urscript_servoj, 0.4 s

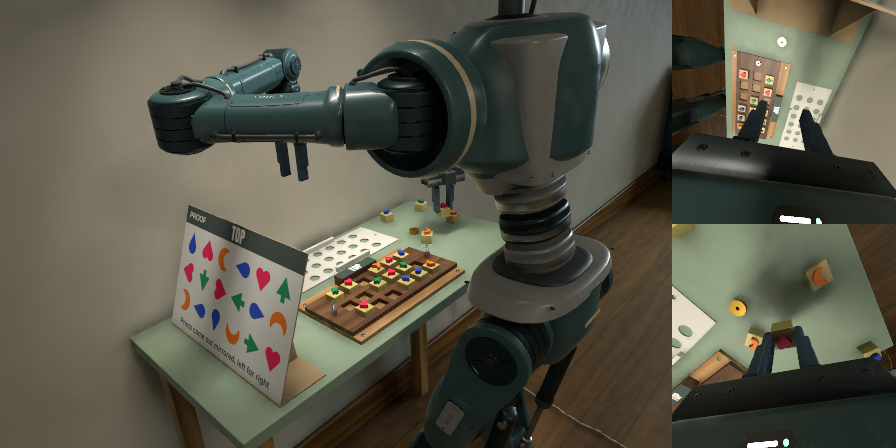R joints 65 67 -96 104 -108 65 -111, 388 -339 82, 0 0 -100, -45 -89 0, 28. L joints 93 42 -85 112 94 -96 -21, 411 148 321, 0 1 -100, 100 -2 0, 46. Torso joints 459. Base. Camera -374 764 628, 68 -62 -40, -70 -71 -9
servoj([1.1285, 1.1668, -1.6692, 1.8226, -1.8836, 1.1316, -1.9406]) # right
rq_move(189) # right
servoj([1.6211, 0.7332, -1.4836, 1.9602, 1.6493, -1.6736, -0.3602]) # left
rq_move(148) # left
set_torso([0.459])
set_base([0.000, 0.000, 0.0000])

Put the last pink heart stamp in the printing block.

servoj([1.1425, 1.0976, -1.6832, 1.9754, -1.9639, 1.2006, -1.4074]) # right
rq_move(194) # right
